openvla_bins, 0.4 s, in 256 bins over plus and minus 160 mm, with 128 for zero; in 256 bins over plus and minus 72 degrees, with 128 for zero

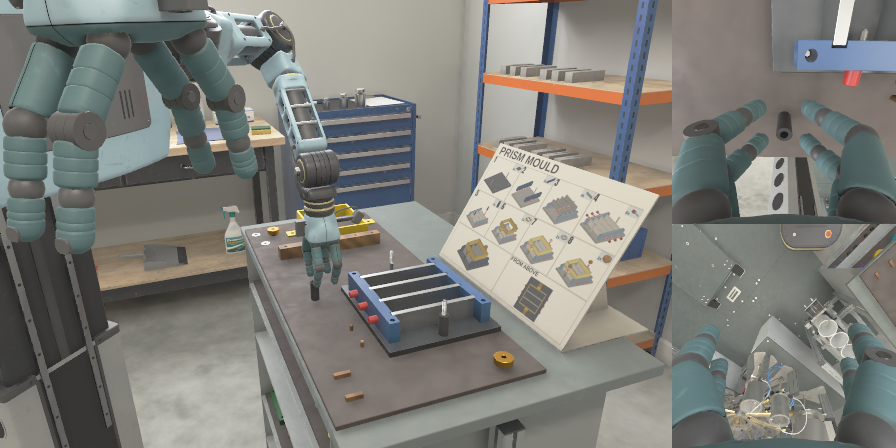R -109 -24 300, 3 93 37, 46 -34 82, 112, tips 19 -66 131, 19 66 131, -19 66 131, -19 -66 131. L -28 101 1041, 3 93 37, 32 34 -88, 30, tips 18 23 132, 19 -23 131, -19 -23 131, -19 23 131. Base. Camera 539, -3 -93 -37

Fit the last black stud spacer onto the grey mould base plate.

128 128 128 128 128 128 255 128 128 128 128 128 128 128 128 128 128 128 128 129 137 131 128 129 128 67 128 128 128 128 128 128 128 128 128 128 128 128 128 128 128
